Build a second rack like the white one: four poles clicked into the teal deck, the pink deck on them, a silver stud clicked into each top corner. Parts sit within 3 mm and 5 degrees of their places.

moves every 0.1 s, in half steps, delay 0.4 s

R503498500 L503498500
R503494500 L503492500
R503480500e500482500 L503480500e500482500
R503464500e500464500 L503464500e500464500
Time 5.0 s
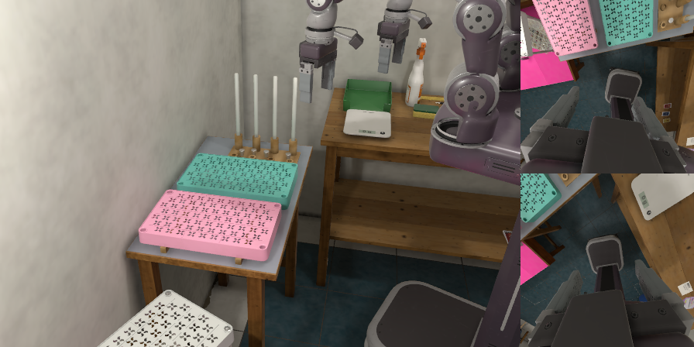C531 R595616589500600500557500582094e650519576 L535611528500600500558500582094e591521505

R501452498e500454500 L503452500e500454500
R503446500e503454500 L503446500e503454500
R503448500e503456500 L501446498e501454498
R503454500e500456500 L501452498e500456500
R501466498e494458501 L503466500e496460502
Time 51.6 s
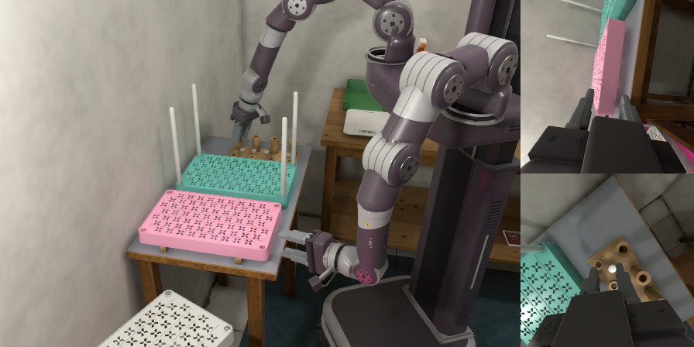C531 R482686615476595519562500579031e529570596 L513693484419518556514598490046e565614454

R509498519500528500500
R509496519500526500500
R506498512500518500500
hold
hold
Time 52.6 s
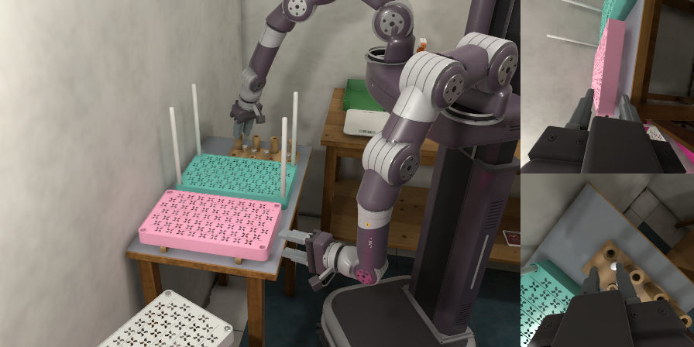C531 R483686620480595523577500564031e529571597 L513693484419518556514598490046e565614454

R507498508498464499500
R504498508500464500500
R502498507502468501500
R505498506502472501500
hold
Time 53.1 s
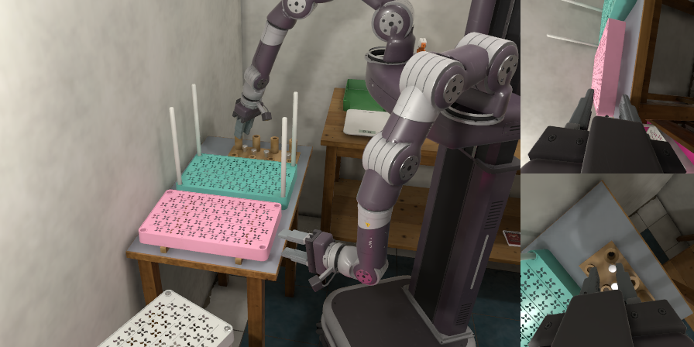C531 R484686621476595518561500579031e529570601 L513693484419518556514598490046e565614454

R503498500499494502500
hold
hold
R512496494501490498500
R521494488501478498500
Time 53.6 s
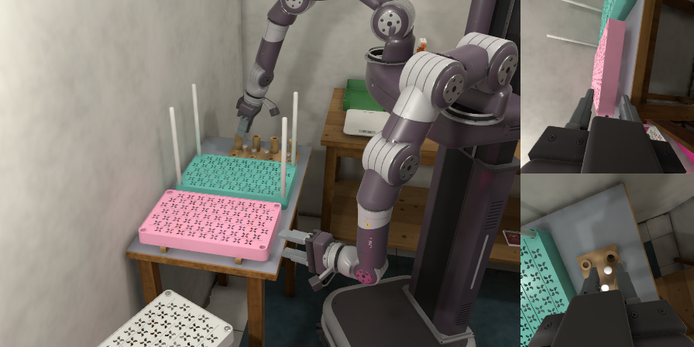C531 R484686623472595512538500592031e528568605 L513693485419518556514598490046e565614454

R529494484500470497500
R534494481498466499500
R534494481498464499500
R534496481500464500500
R534498481500464500500
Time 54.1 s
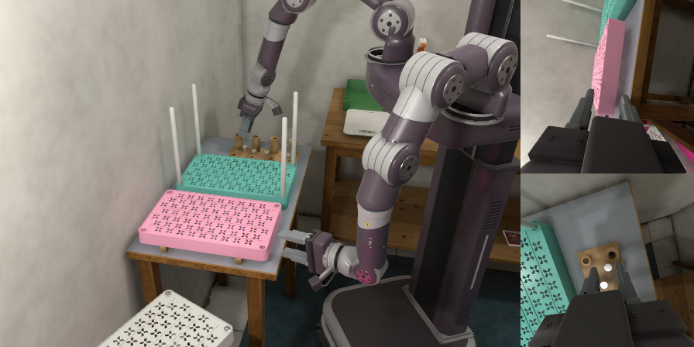C531 R486686622471595509530500595031e529567606 L513693484419518556514598490046e565614454

R535500479500464500500
R535500479500464500500
R534502481499466502500
R530502483499470502500
R525502486499476502500
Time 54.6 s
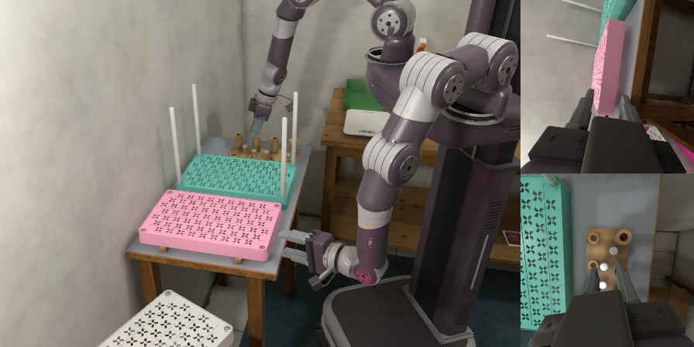C531 R495685617470596499498500600031e534564607 L513693484419518556514598490046e565614454

R514500491499486502500
hold
hold
hold
R501528498 L487506508
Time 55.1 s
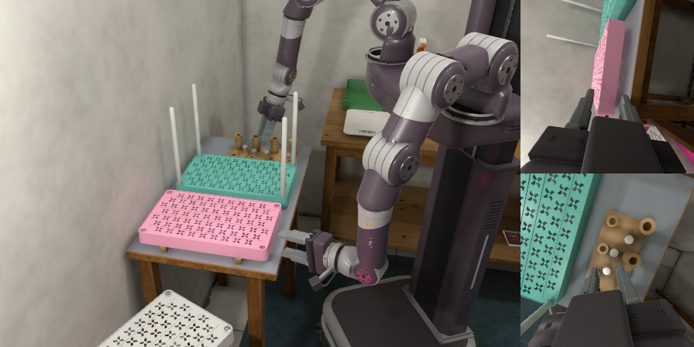C531 R502685612471595490469500595031e537564609 L513693484419518556514598490046e565614454

R501558496500498500500 L474514515
R500560497 L467512521
R500546500 L469508522
R503524500 L472504521
L474500518
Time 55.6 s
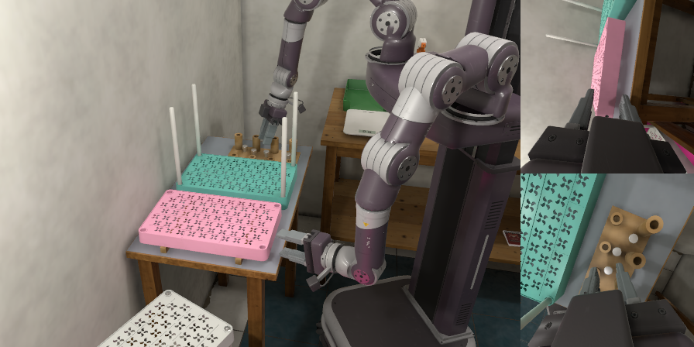C531 R503690611471595489467500594031e537566609 L511694486419517556514598490046e564615455

L484498511
L495498504
R500498500
hold
hold
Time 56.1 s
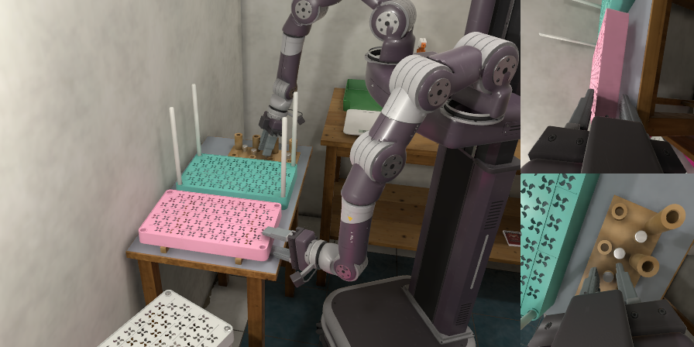C531 R503698611471595489466500594031e537576609 L502695491419517556514598490046e560618462

R503498500500500500469 L503498500500500500460
L503498500500500500460
L503498500500500500462
hold
R501492498 L503498500502500501500
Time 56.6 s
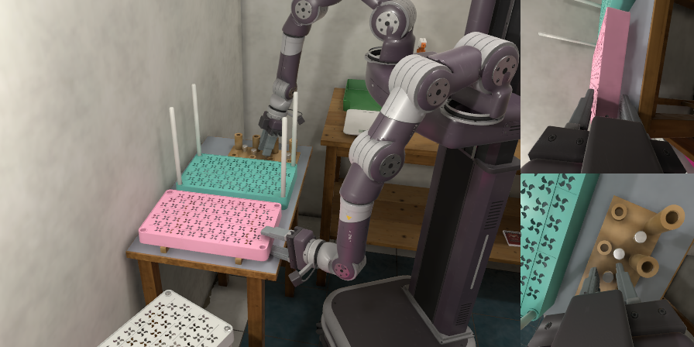C531 R503698611471595489466500594031e537576609 L502695491419517556514598490046e560618463

R501462498 L501496498506500509500
R503434500503500500500 L501494498510500517500
R502432504517502497500 L504486498513500520500
R502446507530504497500 L504474498514500518500
R502458507536506495500 L501454498507500510500
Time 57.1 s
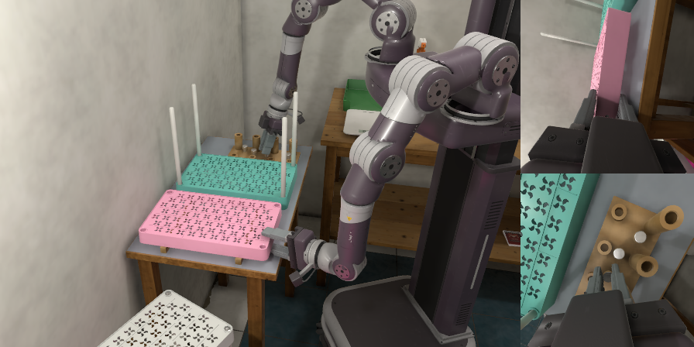C531 R503697611471595489466500594018e537576609 L502695491419515556513599492037e560618463

R504462508535508493500 L501430498
R502442511528506496500 L500406500500500503500
R498416513520502497500 L499388502
R496398512510498497500 L500382503
R497390510 L502382501
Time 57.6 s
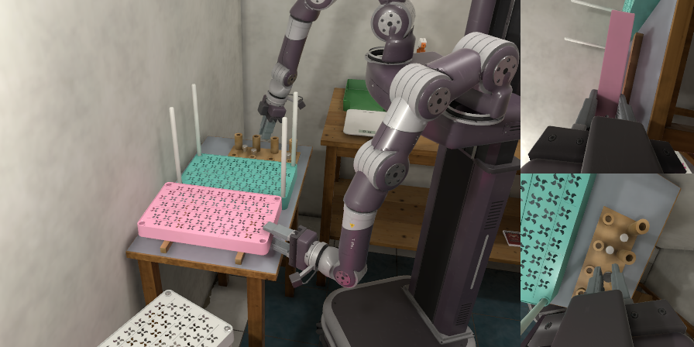C531 R503682613474596511469481593018e544564599 L502688491418499557500600501034e563623464

R497386510498496499500 L500382500
R494386511 L500382500
R494388508497494500500 L500384500
R492392504497492500500 L502388501
R491396496496490499500 L500392503
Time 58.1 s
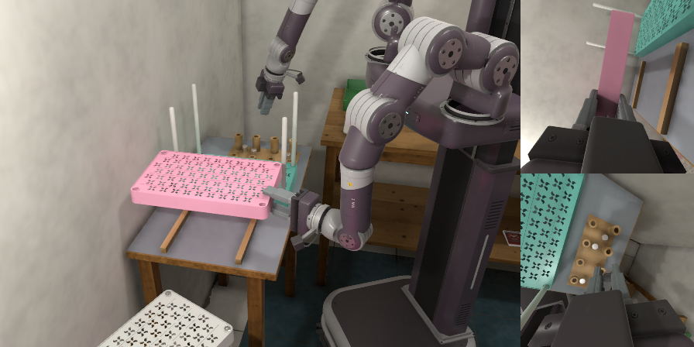C531 R502658616475594522469470590018e550547592 L502660491418500557500600500034e556595460

R488400489496488499500 L502396504
R485402479497484500500 L507412525
R481398469494480501500 L516430556
R480406463493480502500 L524456585
R481420466493480502500 L527482602
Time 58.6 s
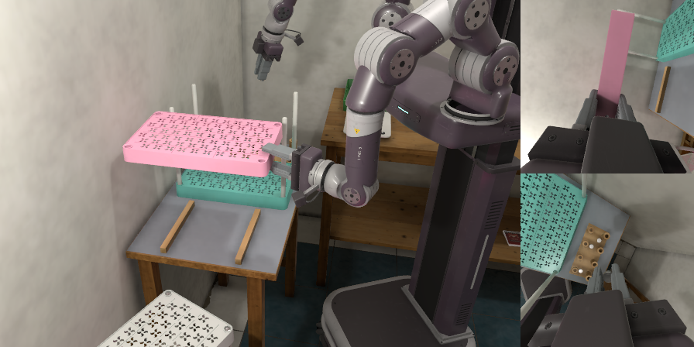C531 R499629616474595518462473589018e551519594 L502631491418499557500600500034e557566461

R485446476494486501500 L529498609
R493476490 L529502609500502500500
L528502607e494504605
L531502610
L530502604
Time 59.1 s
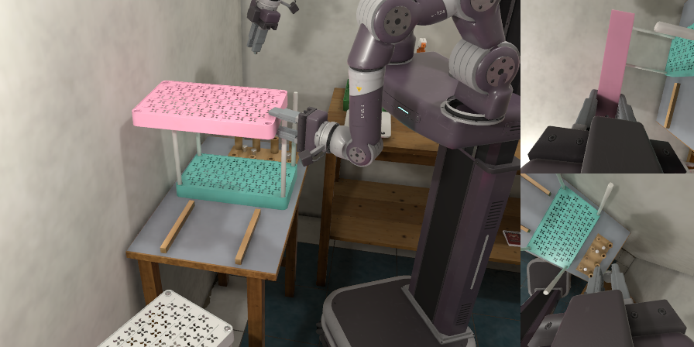C531 R494606608470595510449476582018e561506588 L507619511417498556499600501034e559552476

L529502599
L525500583
L521500563
L511498536500502503500
L505498514
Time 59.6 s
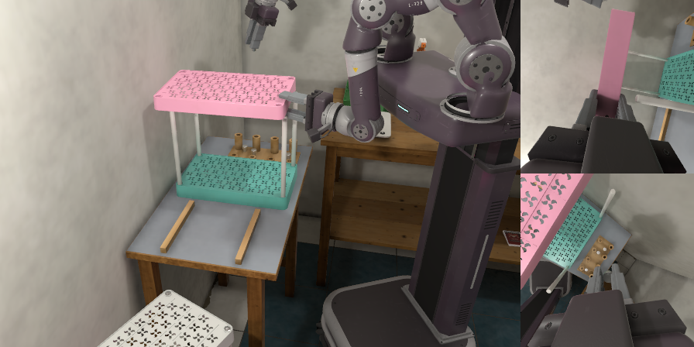C531 R493605607471595508448477582018e562505588 L514620539417499556499600501034e559552505

hold
hold
hold
hold
L506508502500500503500
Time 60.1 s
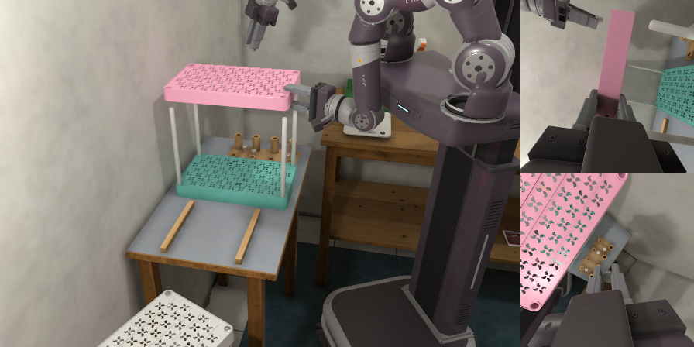C531 R494605607470595508448477582018e562505588 L517620551418499557499600501034e565553518

L509520504499498504500
L508524503
L504524501
L502520497
L502518497
L502518497
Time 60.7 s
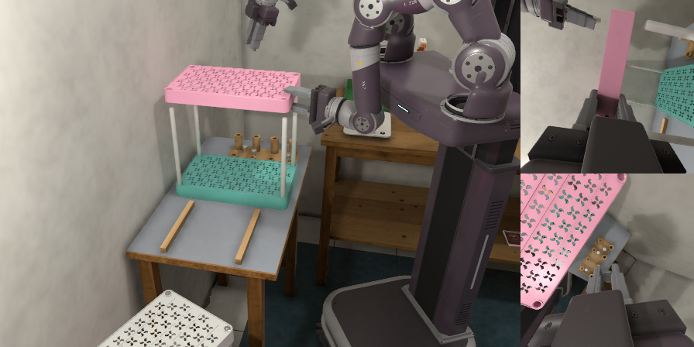C531 R494605608470595508448477582018e562505588 L517622552418498556498600501034e565556520

L503518500
L503516500
L503510500
hold
hold
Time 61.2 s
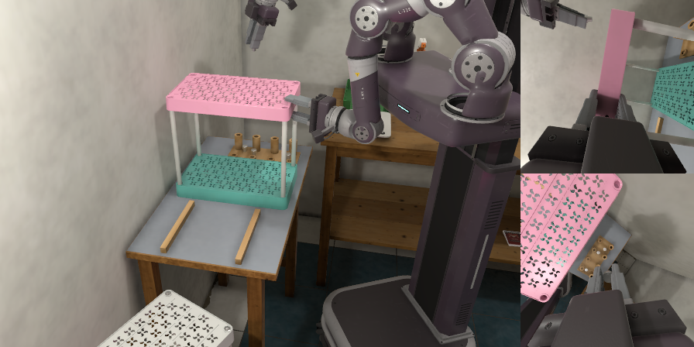C531 R494605607470595508448477582018e562505588 L517629552417498556498600500034e563562521

hold
R487500483499500502500 L502498497500500500520
R468504466496502502500 L505498496
R446510448493506502500 L521498485
R432512437490508503500 L537498470
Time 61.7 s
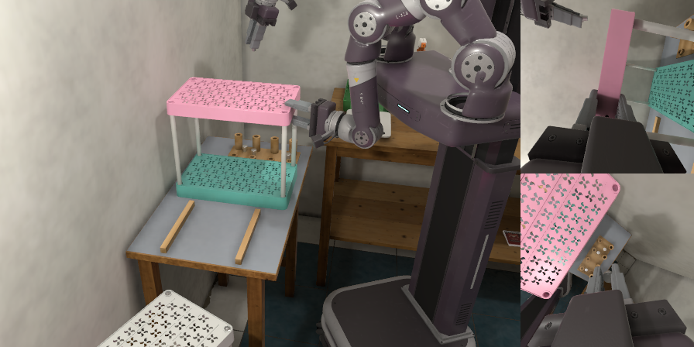C531 R494605607470595508448477582018e562505588 L517632552417498556498600500034e563565521

R425514430490510503500 L543498452e507506470
R425514427489512504500 L538498436e504506444
R425512427488512503500 L523498418e500504413
R425510427489514502500 L515498406e490504388
R425512427489514502500 L509498400e486504375
